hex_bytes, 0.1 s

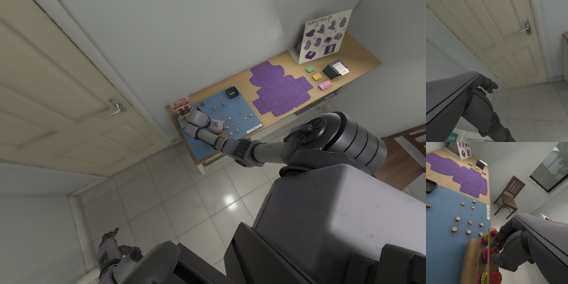R 20 878 376, 0 100 0, 100 0 4, 10, tips 10 34 124, 21 57 124, 5 60 125, -12 41 58, -27 38 53. L -347 695 -182, 0 100 0, 86 0 -51, 96, tips 15 12 123, 26 -105 124, 5 -106 125, -16 -106 122, -40 -102 103. Base. Camera 1861, 0 95 32, 100 0 0

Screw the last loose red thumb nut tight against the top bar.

80A80A7F581180E93EFFF80C7E680D80080080080080A80C800800800800800800800800800800800800000800800800800800800800800800800800800800800800800800800
